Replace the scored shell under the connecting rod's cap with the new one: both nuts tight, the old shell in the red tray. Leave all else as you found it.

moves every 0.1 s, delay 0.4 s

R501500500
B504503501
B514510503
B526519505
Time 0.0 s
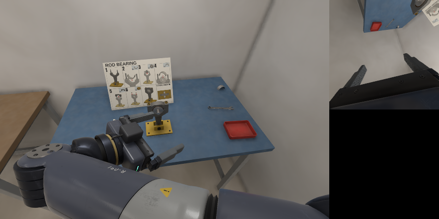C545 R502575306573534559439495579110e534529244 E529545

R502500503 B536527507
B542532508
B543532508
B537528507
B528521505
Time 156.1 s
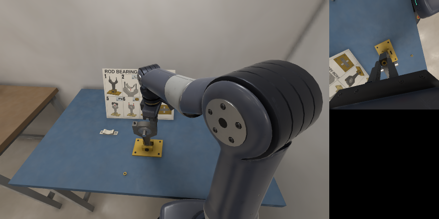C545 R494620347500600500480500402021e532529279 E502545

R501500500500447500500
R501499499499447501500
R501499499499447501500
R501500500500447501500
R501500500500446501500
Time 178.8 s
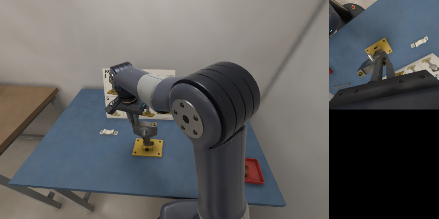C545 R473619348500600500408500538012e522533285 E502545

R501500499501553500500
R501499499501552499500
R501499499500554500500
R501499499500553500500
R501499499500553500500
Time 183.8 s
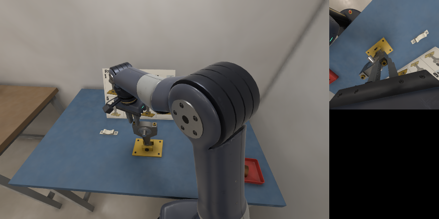C545 R473619348500600500406500533021e522533285 E502545

R501499500500483501500
R501500499500493500500
R501500499
hold
R501500499500500500496
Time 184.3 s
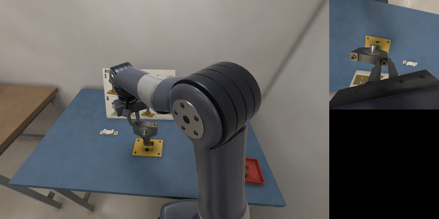C545 R473619348500600500409500458016e522533285 E502545

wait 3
R501500499500513500500
R501500499500528500500
R501500499500541500500
R501500499500549500500
R501500499500552500500
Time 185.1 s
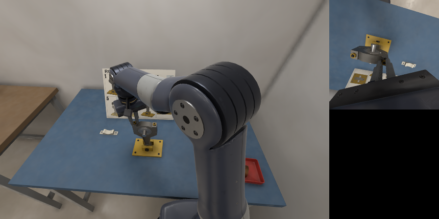C545 R473619348500600500411500455012e522533285 E502545

R501500499500552499500
R501500499500553499500
R501500499500554499500
R501500499500554500500
R501500499501553500500
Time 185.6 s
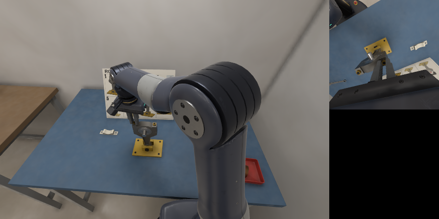C545 R473619348500600500404500529012e522533285 E502545

R501500499501553500500
R501500499500553500500
R501500499500554500500
R501500499500553500500
R501500499500553500500
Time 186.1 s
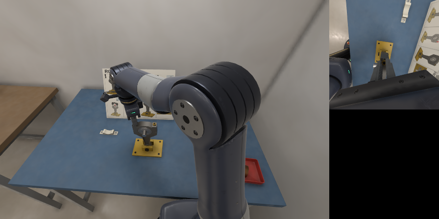C545 R473619348500600500473500596012e522533285 E502545

R501500499500553500500
R501500499500553500500
R501500499500553500500
R501500499500553500500
R501500499500553500500
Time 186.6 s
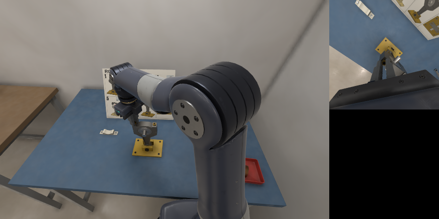C545 R473619348500600500566500575012e522533285 E502545

R501500499500554499500
R501500499500553499500
R501500499501554500500
R501500499501553500500
R501500499500553500500
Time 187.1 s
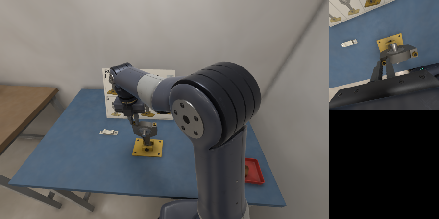C545 R473619348500600500599500484012e522533285 E502545

R501500499500551500500
R501500499500542500500
R501500499500530500510
R501500499500516500509
R501499500500506500500
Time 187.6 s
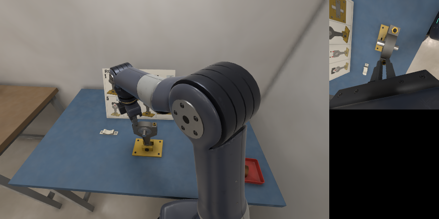C545 R473619348500600500541500409012e522533285 E502545

hold
R501499500500497500500
R501499499500486500500
R501499499500473500500
R501499499500461500500
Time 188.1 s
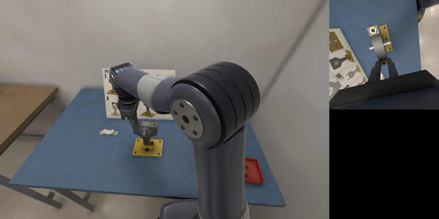C545 R473619348500600500494500400021e522533285 E502545

R501500500500452501500
R501500500500447501500
R502499500500447501500
R502499499500446500500
R501499499500446500500
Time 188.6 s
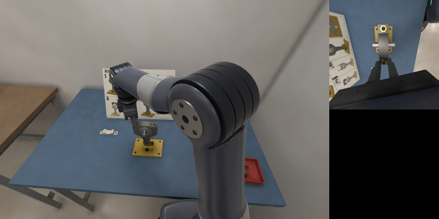C545 R473619348500600500530500405021e522533285 E502545

R501499499499446500500
R501499500499447500500
R501500500500448501500
R501500499500447501500
R502499499500447500500
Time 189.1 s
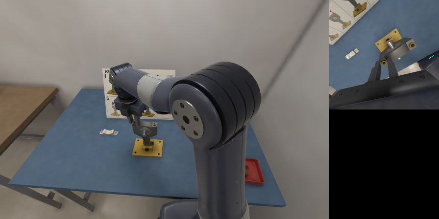C545 R473619348500600501596500473021e522533285 E502545

R501499499499447500500
R501499500499448500500
R501499500500447500500
R501499499500446501500
R501500499500446501500
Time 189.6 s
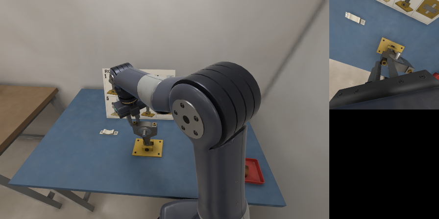C545 R473619348500600500575500567021e522533285 E502545

R501500500500447500500
R501499500500446500500
R501499499499446500500
R502499499499447501500
R501499500500448501500
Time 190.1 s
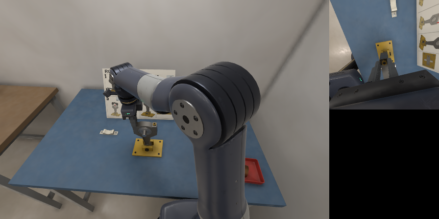C545 R473619348500600500486500599021e522533285 E502545

R501499500500447501500
R501500499500446500500
R501500499500449500500
R501499499500459501500
R501499500500469501488
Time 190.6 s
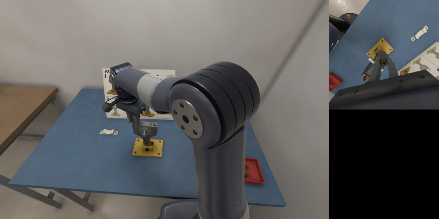C545 R473619348500600500409500542021e522533285 E502545

R502499500500483500500
R501499499500493500500
R501499499500498500500
hold
R501499499500500500496
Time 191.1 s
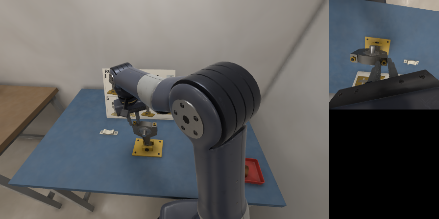C545 R473619348500600500408500461020e522533285 E502545

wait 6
R501499498
hold
hold
R501499498500513500500
R501499498500528500500
R501499498500540500500
R501499498500549500500
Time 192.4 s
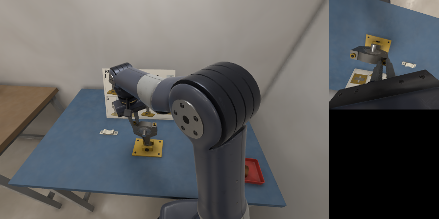C545 R473619348500600500411500455012e522533285 E502545

R501499498500553500500
R501499498500554500500
R501499498500555500500
R501499498500555500500
R501499498500554500500
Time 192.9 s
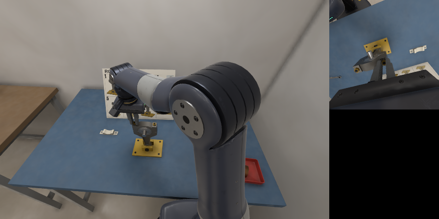C545 R473619348500600500402500518012e522533285 E502545

R501499498500554499500
R501499498500554499500
R501499498500554500500
R501499498500554500500
R501499498500553500500
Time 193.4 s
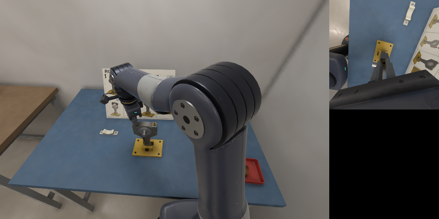C545 R473619348500600501463499593012e522533285 E502545

R501499499500553500500
R501499499500554500500
R501499499500554500500
R501499498500553500500
R501499499501553500500
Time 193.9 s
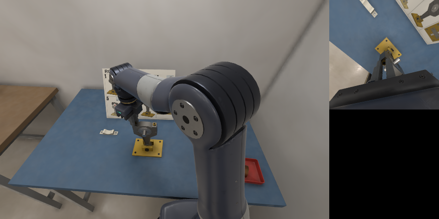C545 R473619348500600500558500581012e522533285 E502545

R501499499501554499500
R501499499500554500500
R501499499500553500500
R501499499500553500500
R501499499500553500500
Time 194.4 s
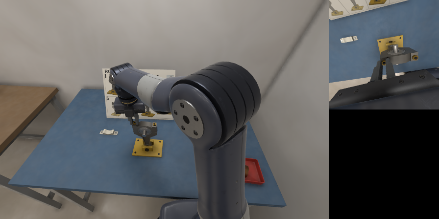C545 R473619348500600500600500495012e522533285 E502545

R501499499501553500500
R501499499501551499500
R501499499500542499500
R501499498500531500510
R501499498500517500509
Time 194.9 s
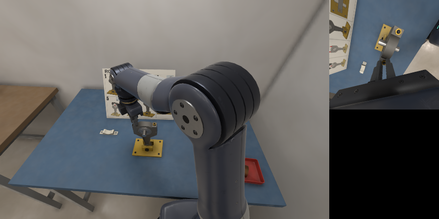C545 R473620348500600500550500413012e522533285 E502545

hold
hold
R501500500500497501500
R502500500500486501500
R502499500500473500500
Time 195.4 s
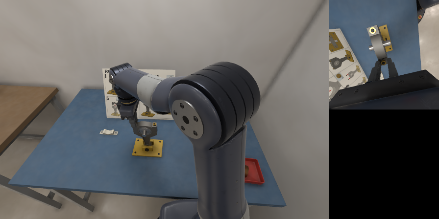C545 R473619348500600500494500400021e522533285 E502545

R501499499500461500500
R501499499500452500500
R501499499500448501500
R501499500499448501500
R501499500499447500500
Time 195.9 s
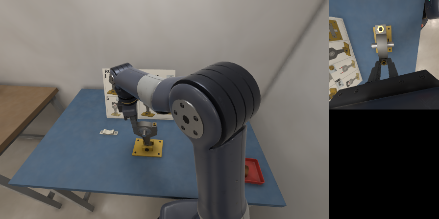C545 R473620348500600500522500402021e522533285 E502545

R501500500500446500500
R501500499500446501500
R502499499500447501500
R502499499500447500500
R501499499500447500500
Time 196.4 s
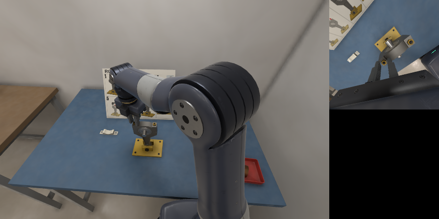C545 R473619348500600500593500463021e522533285 E502545

R501499500499447500500
R501499500499447500500
R501500500500448500500
R501500499500448501500
R501499499500447501500
